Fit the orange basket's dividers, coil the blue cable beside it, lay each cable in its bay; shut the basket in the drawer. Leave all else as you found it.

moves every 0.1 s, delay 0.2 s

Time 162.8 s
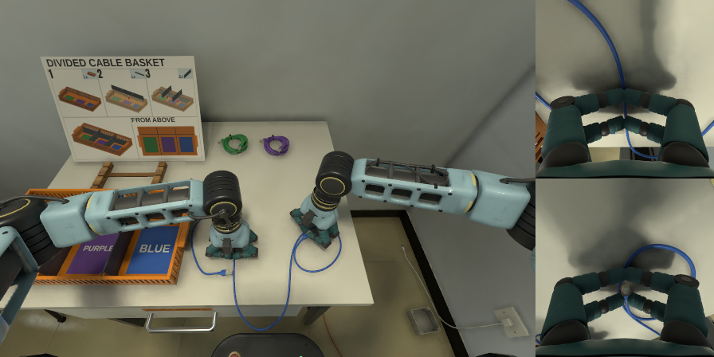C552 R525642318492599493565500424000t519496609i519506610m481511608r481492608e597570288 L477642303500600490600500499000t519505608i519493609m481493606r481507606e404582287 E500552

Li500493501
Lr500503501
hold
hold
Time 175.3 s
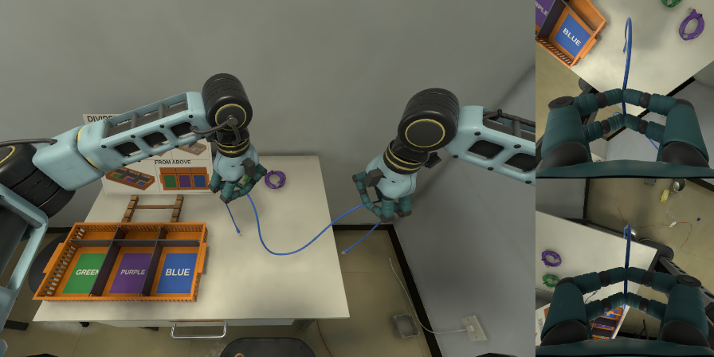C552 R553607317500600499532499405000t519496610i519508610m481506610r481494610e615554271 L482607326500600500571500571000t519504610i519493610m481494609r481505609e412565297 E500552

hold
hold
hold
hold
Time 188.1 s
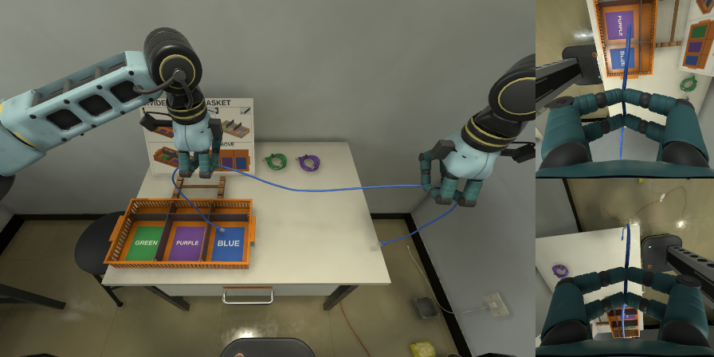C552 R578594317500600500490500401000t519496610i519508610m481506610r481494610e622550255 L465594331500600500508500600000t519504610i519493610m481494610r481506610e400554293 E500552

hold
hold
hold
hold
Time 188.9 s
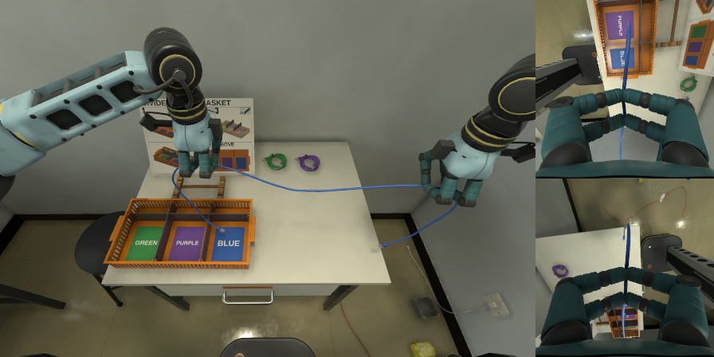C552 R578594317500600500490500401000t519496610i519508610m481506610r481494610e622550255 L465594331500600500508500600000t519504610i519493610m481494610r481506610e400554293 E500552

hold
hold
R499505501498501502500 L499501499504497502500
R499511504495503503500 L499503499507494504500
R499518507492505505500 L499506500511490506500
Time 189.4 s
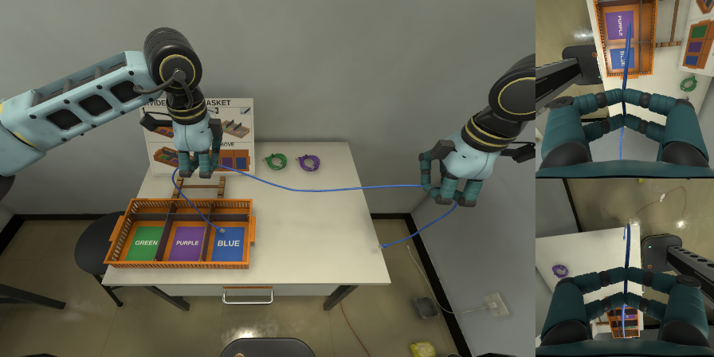C552 R578595317500600500490500401000t519496610i519508610m481506610r481494610e622550255 L465594331500600500508500600000t519504610i519493610m481494609r481506610e400554293 E500552

R498521508491507507500 L499509501513487508500
R498522508491509507500 L499512501513484509500
R497521507492511507500 L499514501512483509500
R497519506493512506500 L500517501510481508500e511496507
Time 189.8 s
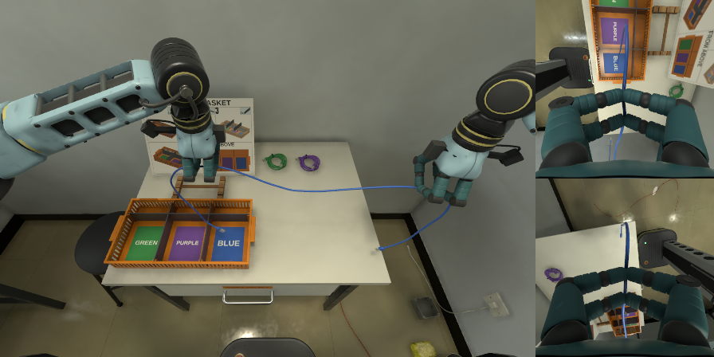C552 R578601320493599490484489402000t519496610i519508610m481506610r481494610e620552260 L464596332491599513496487599000t519504610i519493610m481494610r481506610e401554293 E500552

R496517505494513506500 L499520502508480507500e514496508
R495513503496514505500 L499522503507479506500e514498508
R494510502497515504500 L499525503505478505500e516507508
R494506501498516503500 L500526503503478504500
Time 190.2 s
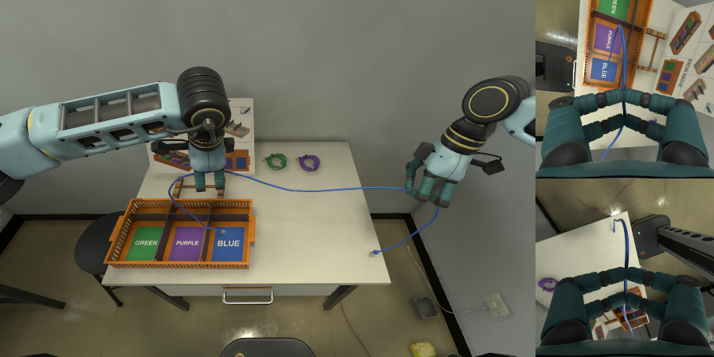C552 R576608322483597483470478407000t519496610i519508610m481506610r481494610e619554262 L464603333477595520475474593000t519504610i519493610m481494610r481506610e405554296 E500552

R493503500499517502500 L501528503501477502500
R488500498501517500500 L504529503500478499500
R482497496502516499500 L508531503500479497500
R476494494502515498500 L512530504500481495500
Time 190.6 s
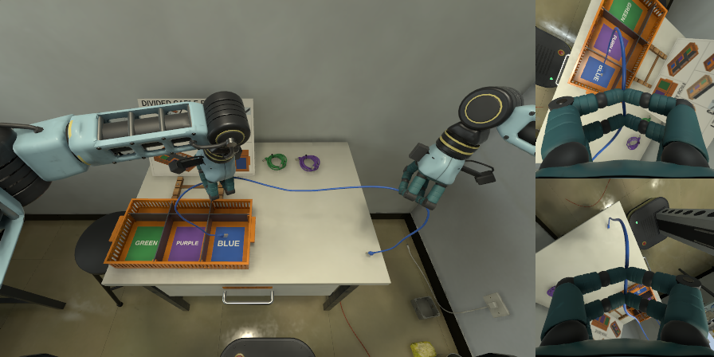C552 R573611323476596485451475417000t519496610i519508610m481506610r481494610e619555261 L464614335468594514448470580000t519504610i519493610m481494610r481506610e411559298 E500552

R473492493502515497500 L515529504499483494500
R471491493502514496500 L518527504499484493500
R470491492502513496500 L519527504500485492500
R469491492503512496500 L520526504500486491500
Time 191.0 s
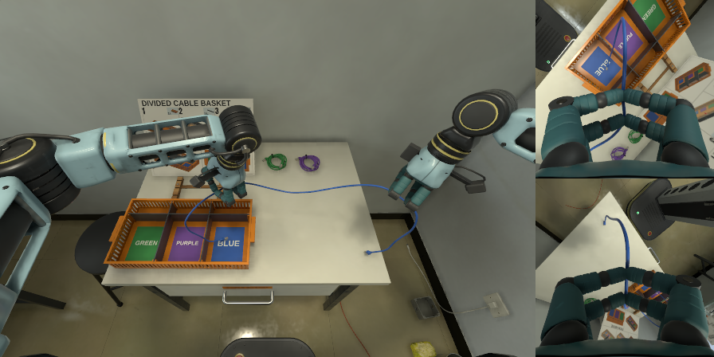C552 R566609321477597492437479425000t519496610i519508610m481506610r481494610e620555261 L469624337470595507432474568000t519504610i519493610m481494610r481506610e417565300 E500552

R468490491503512496500 L520526504501487491500
R468489491502512495500 L521525504501487490500
R468489491501512494500 L521525504502487490500
R468489490501512494500e488494524 L521525504502488490500
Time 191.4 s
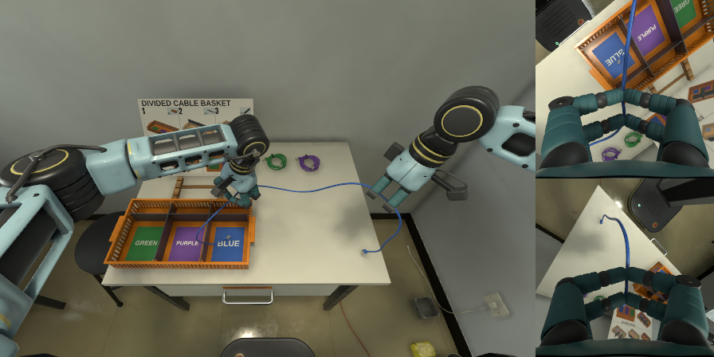C552 R554605319483599499424486437000t519496610i519508610m481506610r481494610e618554265 L478635339480598501417483553000t519504610i519493610m481494610r481506610e423571300 E500552

R468488490502512494500 L521525504502488489500
R468487490502512494500 L522524504503488489500
R467487490501512493500 L522524504504487489500
R467487489500511493500 L522524504504487489500
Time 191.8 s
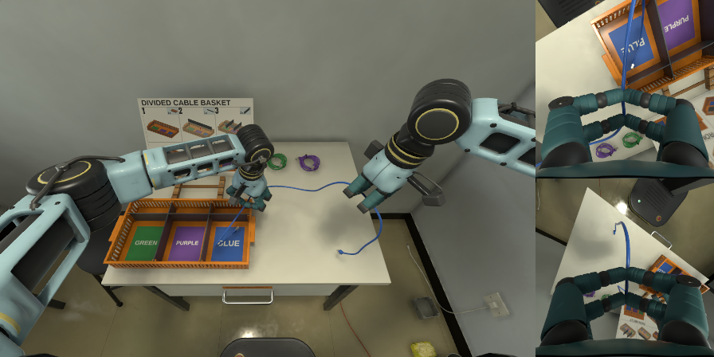C552 R543601316491600503414494449000t519496610i519508610m481506610r481494610e613551274 L486644340492600501408492539000t519504610i519493610m481494609r481506610e427576298 E500552

R468487490500511493500 L521523504504488488500
R473488491500510494500 L517520504504490490500
R479490493500507496500 L513515503504492492500
R488494495500504498500 L508508501
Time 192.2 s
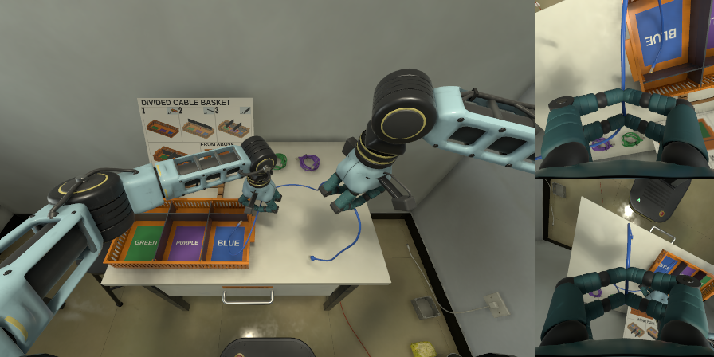C552 R533596312500600504408502461000t519496610i519508610m481506610r481494610e604549285 L494652342504600504403503524000t519504610i519493610m481494609r481505610e430581297 E500552

hold
R499499498
hold
L499499499500500499500
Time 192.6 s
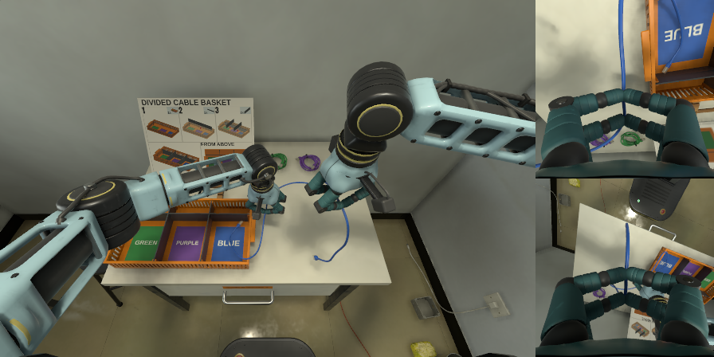C552 R530595311502600504406504465000t519496610i519508610m481506610r481494610e601548287 L496655343507599507402506520000t519504610i519493610m481494609r481505610e431583296 E500552

hold
hold
hold
hold
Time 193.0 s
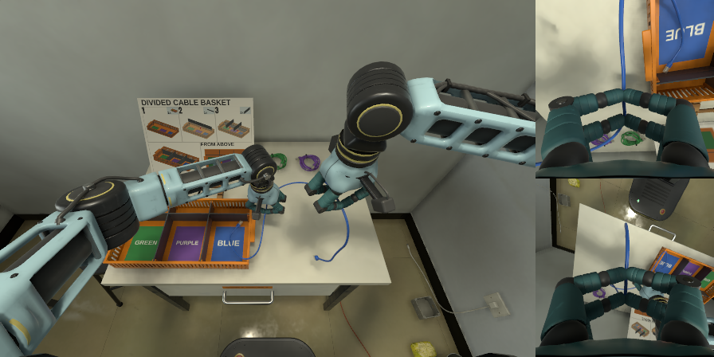C552 R530595311502600504406503465000t519496610i519508610m481506610r481494610e601548287 L496655343508599507402507520000t519504610i519493610m481494609r481505610e430583296 E500552

hold
hold
R499499502 L498498498503500496500
R498497506499500501500 L495496496506500492500
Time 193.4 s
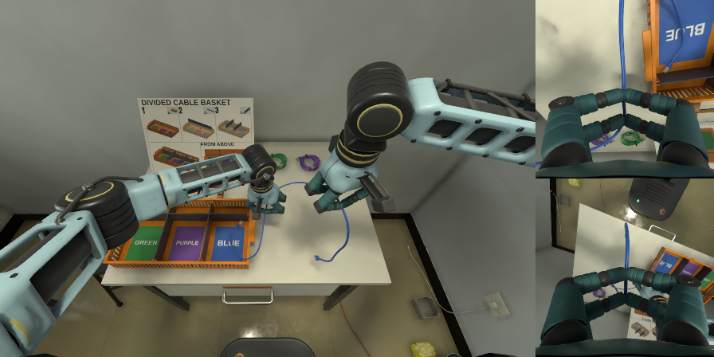C552 R530595311502600504406503465000t519496610i519508610m481506610r481494610e601548287 L496654343508599507402507520000t519504610i519493610m481494609r481505610e430583296 E500552

R496496509499501502500 L488493493509501487500
R494495510499501502500 L479492489511501485500
R492494508499502501500 L471492486510502485500
R491494505499502500500 L465494484508504488500
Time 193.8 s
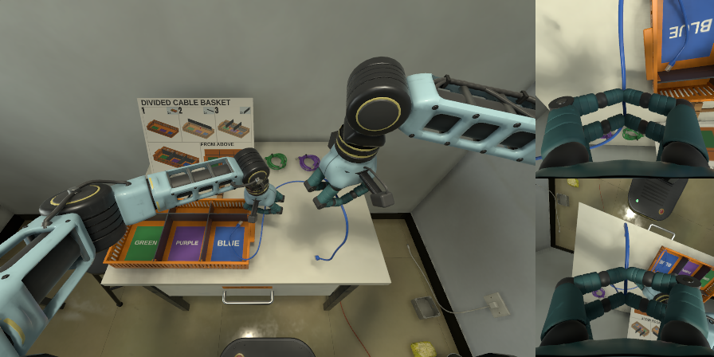C552 R529594314500600502406501465000t519496610i519508610m481506610r481494610e600548288 L493653341521596516404517522000t519504610i519493610m481494609r481505610e417584292 E500552

R490494502499503500500 L463496484505505492500
R490495500499503500500 L462498484503506495500
R489496499499503500500 L463500484501506498500
R487497497498503499500 L463501485499507501500
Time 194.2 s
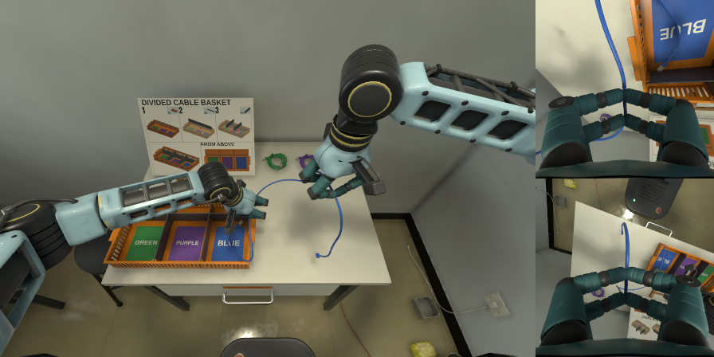C552 R526592316500600501405501468000t519496610i519508610m481506610r481494610e597547291 L481651336533592523408526529000t519504610i519493610m481494609r481505610e400583283 E500552

R484497495498504498500 L463502485498507504500
R483497492498505498500 L462502486497507506500
R481498491498505498500 L463502486497508507500
R481498490497505498500 L463503486497508508500
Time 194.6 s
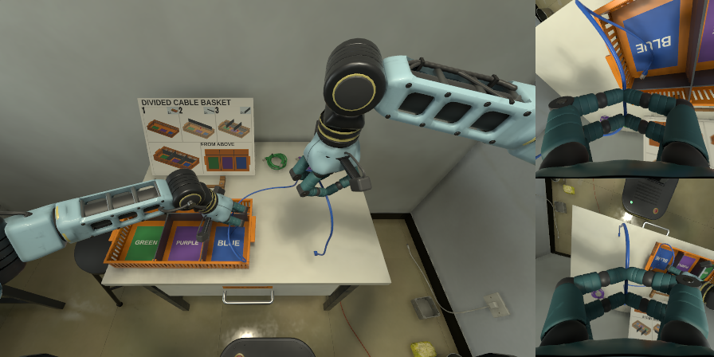C552 R521591315502600498404502473000t519496610i519508610m481506610r481494610e592546294 L467651331532593519410524536000t519504610i519493610m481494609r481505610e391580276 E500552

R480498489497505498500e480494510 L464503486497507509500
R480498489497506498500 L463503487497507510500
R480498489497506497500 L464503487497507510500
R479498488497506497500 L464504487497507510500
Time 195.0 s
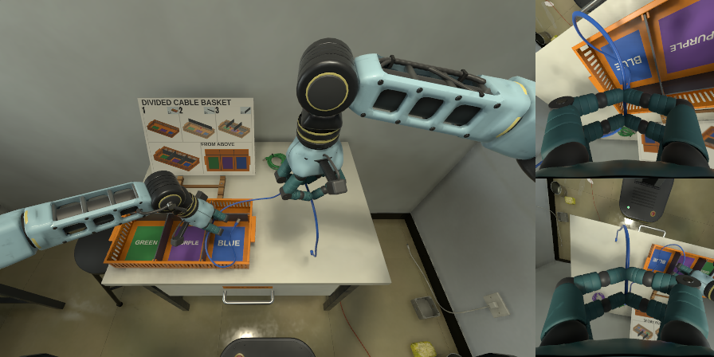C552 R514591312505600495402503478000t519496610i519508610m481506610r481494610e585545298 L456653327525596514411517543000t519504610i519493610m481494609r481505610e386576272 E500552

R479498488497506498500 L463504487497507511500
R478498488497506498500 L463504487497506511500
R478498487497506498500 L464504487497506511500
R478498487497506498500 L465505487497506511500
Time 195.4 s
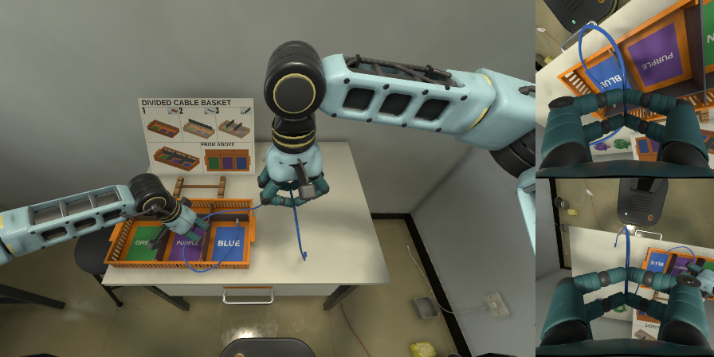C552 R507590308508599490401506486000t519496610i519508610m481506610r481494610e577544301 L442654322514599509414508550000t519504610i519493610m481494609r481505610e382573268 E500552

R477498487497507498500 L464505487497506512500
R476498486497508498500 L466507488497505512500
R475499486497510499500 L475513491495502511500e502500504
R475500486498511500500 L487518495493497509500
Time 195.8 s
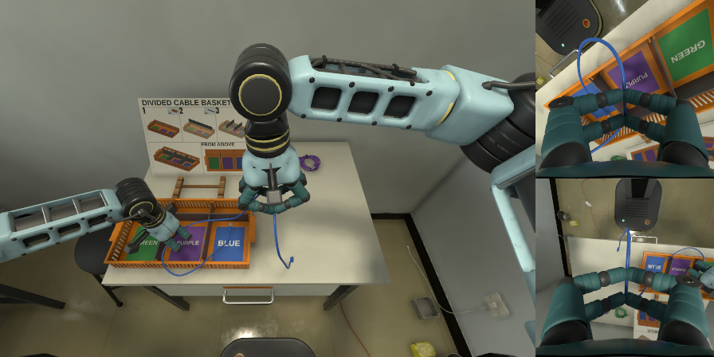C552 R498590304510598486401509494000t519496610i519508610m481506610r481494610e567544303 L429656318501600505417498556000t519504610i519493610m481494609r481505609e379571264 E500552

R481501488499509502500 L505520502492489506500
R487502492500507503500 L520519507493483502500
R493502494500505504500 L530517510494480499500
R496502496500504504500 L535514511495480496500
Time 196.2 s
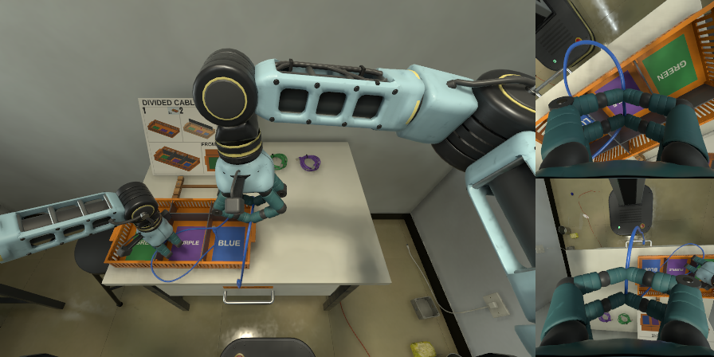C552 R490590300509598482401510505000t519496610i519508610m481506610r481494610e562544304 L425663317492600496414495551000t519504610i519493610m481494609r481505609e385575270 E500552

R498502497500503504500 L536512511496481495500
R499502498500502504500 L536510512498482494500
R499502498500501504500 L537510512498483494500
R500502498501500504500 L536508512499484494500
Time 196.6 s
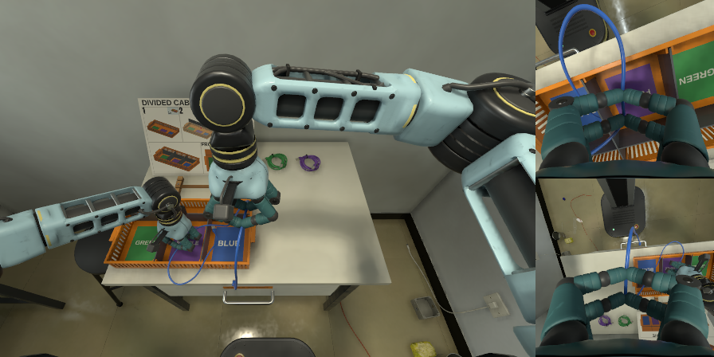C552 R488591299503598482401505510000t519496610i519508610m481506610r481494610e562545304 L438669322499599487404503526000t519504610i519493610m481494609r481505609e393581277 E500552

R501502498501500503500 L531506510499487495500
L524504507500490496500
L514502503
hold
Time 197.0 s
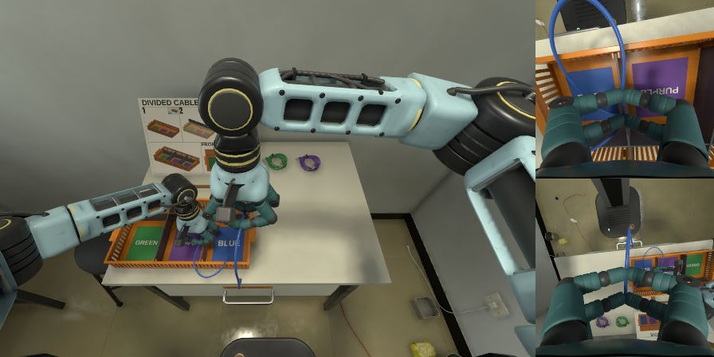C552 R487592298499599483401501510000t519496610i519508610m481506610r481494610e564546304 L449671325507599486401509511000t519504610i519493610m481494609r481505609e400585281 E500552

hold
hold
R501500499
hold
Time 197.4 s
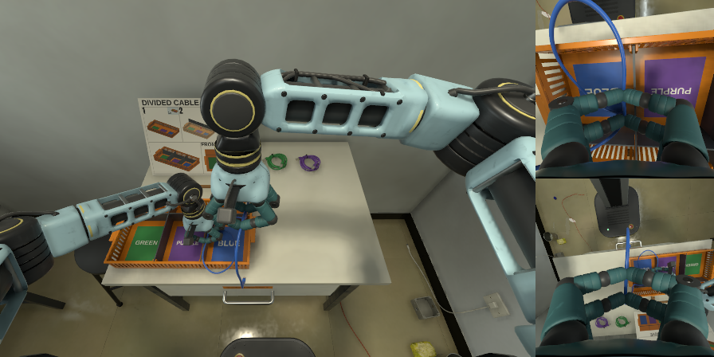C552 R487592298499599483401501511000t519496610i519508610m481506610r481494610e564546304 L451672326509599487401510507000t519504610i519493610m481494609r481505609e400586281 E500552

R502501499 L502499500
hold
R502500499
hold
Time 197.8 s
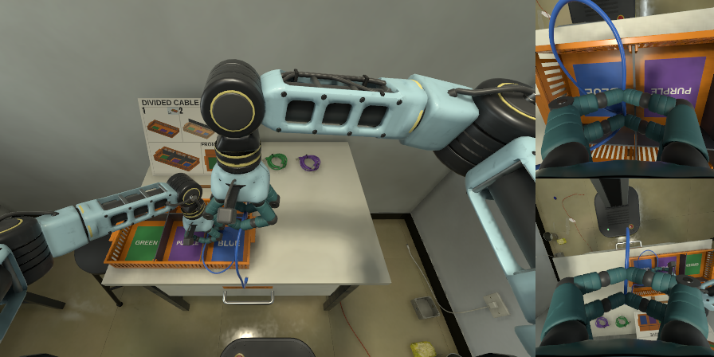C552 R487592298499598483401501511000t519496610i519508610m481506610r481494610e564546304 L451672326509599487401510508000t519504610i519493610m481494609r481505609e400586281 E500552

hold
hold
hold
hold
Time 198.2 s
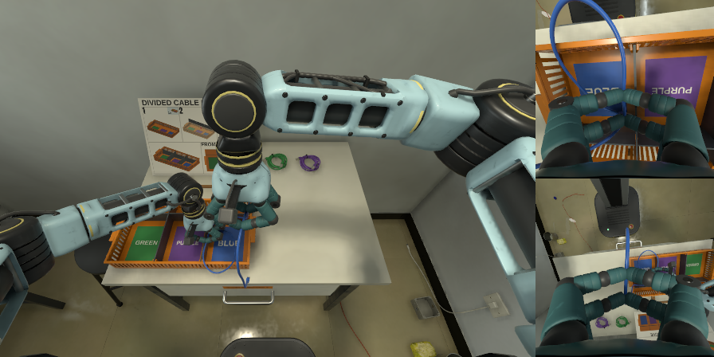C552 R487592298499598483401501511000t519496610i519508610m481506610r481494610e564546304 L451672326509599487401510508000t519504610i519493610m481494609r481505609e400586281 E500552

hold
hold
hold
hold
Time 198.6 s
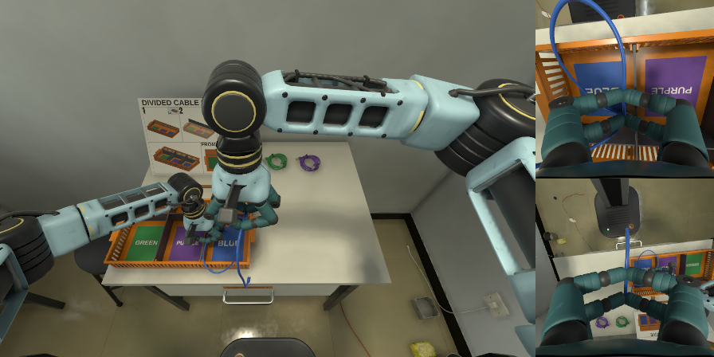C552 R487592298499598483401501511000t519496610i519508610m481506610r481494610e564546304 L451672326509599487401510508000t519504610i519493610m481494609r481505609e400586281 E500552

hold
hold
R499500499500501501500 L502500504502500501500
R495501499e497496500 L502500509504500502500
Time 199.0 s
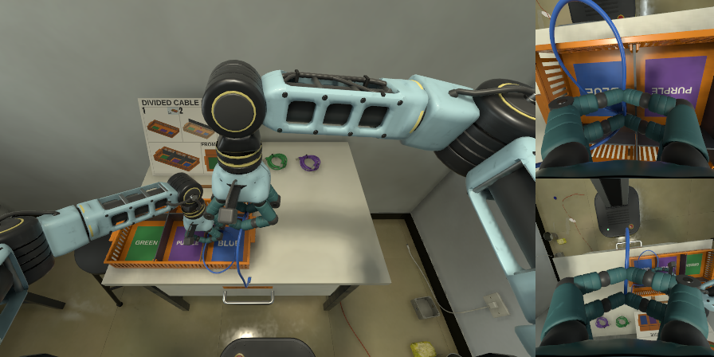C552 R487592298499598483401501511000t519496610i519508610m481506610r481494610e564546304 L451672326509599487401510508000t519504610i519493610m481494609r481505609e400586281 E500552

R492502500501502500500e491498501 L503500515506500504500
R489502500501503500500e489499501 L502501519507500504500
R488502500502503500500e488501501 L503501522507500505500
R488503500502503501500e490498500 L503501523508500505500
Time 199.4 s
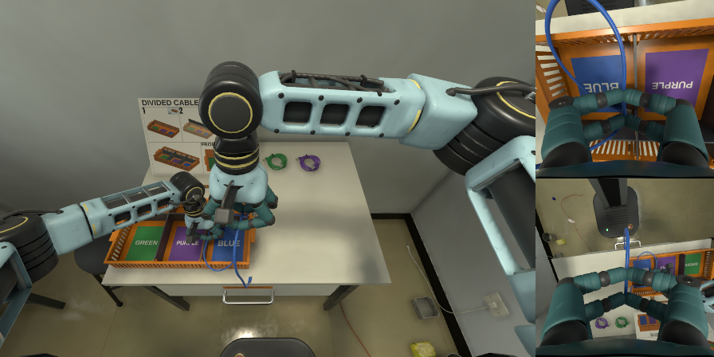C552 R485593299499599483401501512000t519496610i519508610m481506610r481494610e562546304 L452673330506599491401507508000t519504610i519493610m481494609r481505609e403586283 E500552

R488502501e490498500 L503500523508500505500
R488502500501503501500e490499500 L503500522508500505500
R490501500e491500500 L503500518507500504500
R492501499501502500500e493500500 L502500514505500503500
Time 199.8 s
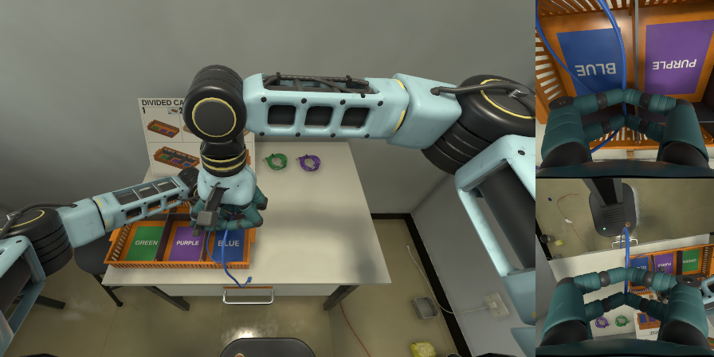C552 R480594299497599485401500516000t519496610i519508610m481506610r481494610e558545304 L452673340500600501400500508000t519504610i519493610m481494609r481505609e407586286 E500552

R496501499e495500500
Re499500500 L501499503502500501500
R501500499501500501500
hold
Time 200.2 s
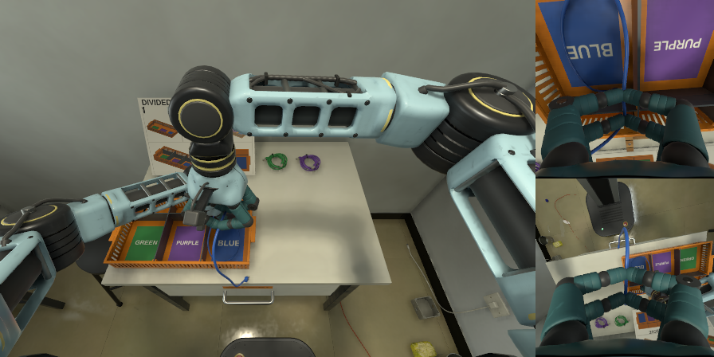C552 R478594299497599485402500518000t519496610i519508610m481506610r481494610e555545304 L453673344497600505400497508000t519504610i519493610m481494609r481505609e410586287 E500552

R501499499
R501499499500500500500
hold
hold
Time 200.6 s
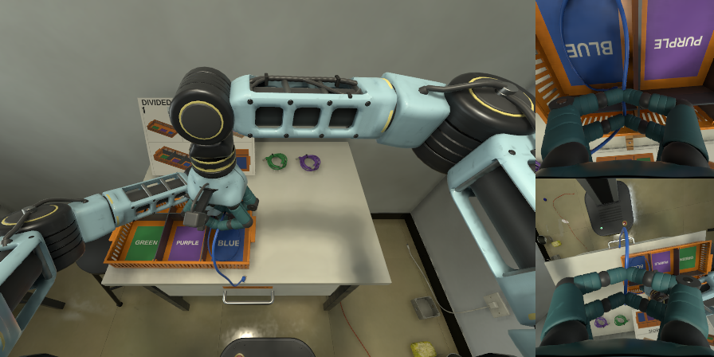C552 R478594300497599486402499518000t519496610i519508610m481506610r481494610e556545304 L453673344497600506400496508000t519504610i519493610m481494609r481505609e410586287 E500552

hold
hold
hold
hold
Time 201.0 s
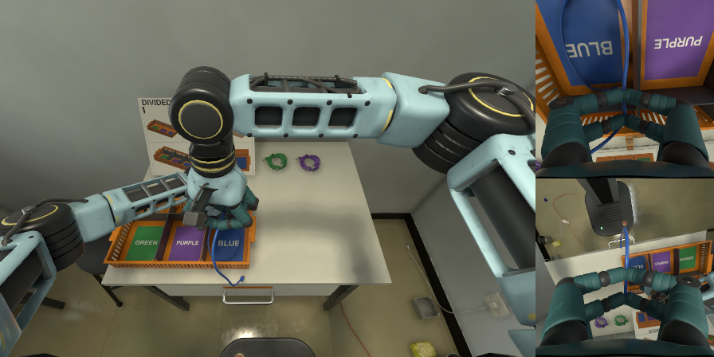C552 R478594300497599486402499518000t519496610i519508610m481506610r481494610e556545304 L453673344497600506400496508000t519504610i519493610m481494609r481505609e410586287 E500552

R498502499501500500500 L503500495501501500500
R494504500 L505501492502503501500
R490507501502500501500 L507503489504504502500
R488508502502500502500 L508505489505506503500
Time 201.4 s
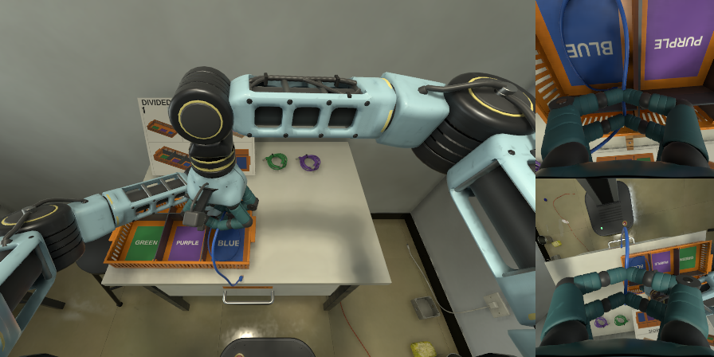C552 R477594300497599486402499518000t519496610i519508610m481506610r481494610e555545304 L453673343497600507400496509000t519504610i519493610m481494609r481505609e409586287 E500552

R487509503502500503500 L510507490506507504500
R487509503502500503500 L511509492507508505500
R487509503501500504500 L513511494509509506500
R488508502501500504500 L513513496509510507500
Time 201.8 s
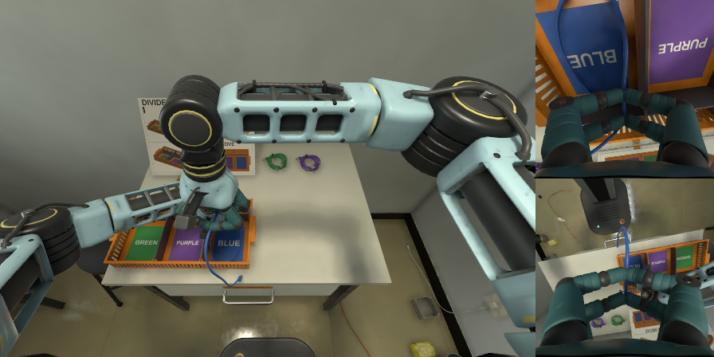C552 R472598301495599489402497518000t519496610i519508610m481506610r481494610e551546304 L456676340493599514402490517000t519504610i519493610m481494609r481505609e409588286 E500552

R491506501501500504500 L511511497508509506500
R494504500 L508508499507507505500
R497502500 L505505499
hold
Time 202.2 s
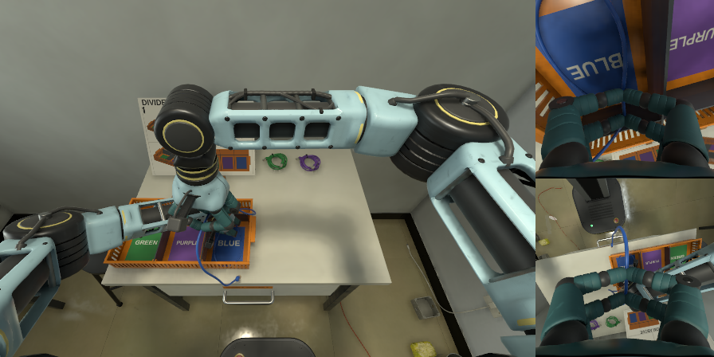C552 R468600302491599489402493518000t519496610i519508610m481506610r481494610e549548304 L460680339488596524405482526000t519504610i519493610m481494609r481505609e413590286 E500552

R500500499
R500500499500500501500
hold
hold
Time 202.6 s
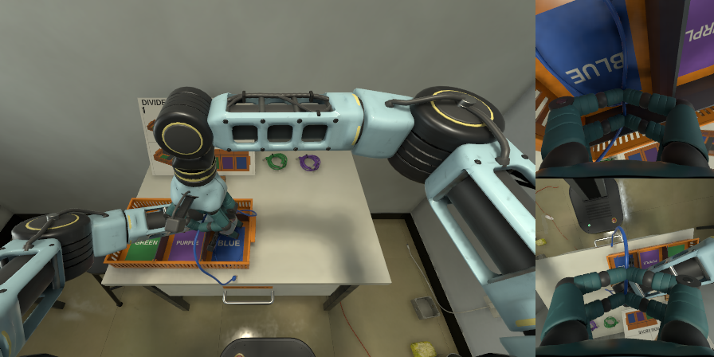C552 R467601302490599489402492518000t519496610i519508610m481506610r481494610e549549304 L460681340487595527406480527000t519504610i519493610m481494609r481505609e413591286 E500552

hold
hold
hold
hold
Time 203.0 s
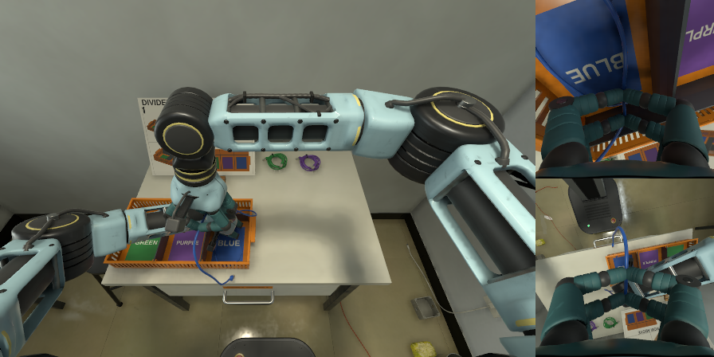C552 R467601302490599489402492517000t519496610i519508610m481506610r481494610e549549304 L460681340487595527406480527000t519504610i519493610m481494609r481505609e413591286 E500552

Lm500512490r500488490
Lt500497496i500507493m500506494r500494494
Lt500509498i500495497m500494498r500507498
Lt500514499i500486499m500485499r500515499
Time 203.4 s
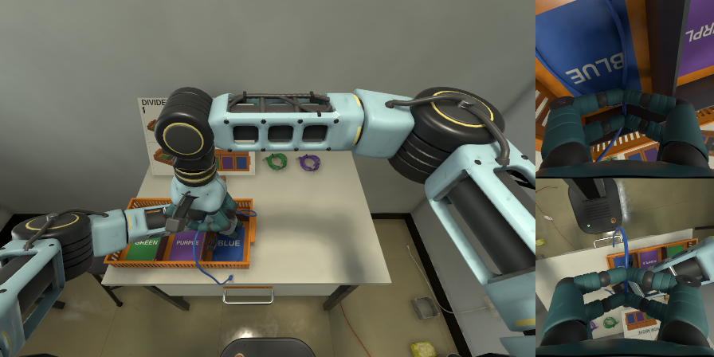C552 R467601302490599489402492518000t519496610i519508610m481506610r481494610e549549304 L460681340487595527406480527000t519504610i519493610m481494609r481505609e413591286 E500552

Lt500513500i500485500m500484500r500516500
Lt500511501i500489501m500488501r500512501
hold
hold
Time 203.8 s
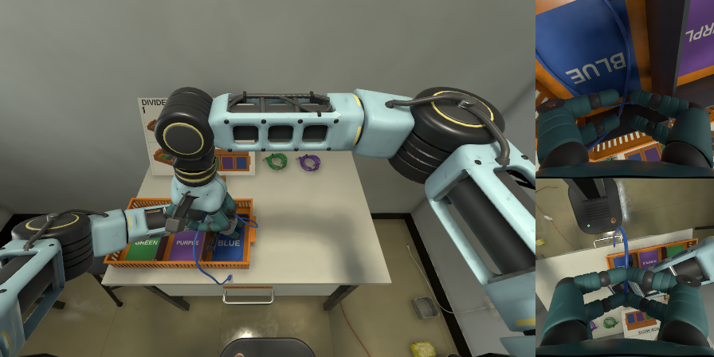C552 R467601302490599489402492518000t519496610i519508610m481506610r481494610e549549304 L460681340487595527406480527020t519517609i519481609m481481609r481518609e413591286 E500552

hold
hold
hold
hold
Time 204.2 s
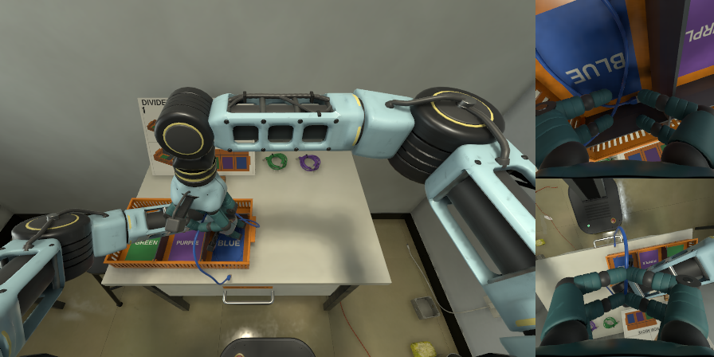C552 R467601302490599489402492518000t519496610i519508610m481506610r481494610e549549304 L460681340487595527406480527027t519522609i519478609m481478609r481522609e413591286 E500552

hold
hold
hold
L499494493497506498500e492492501
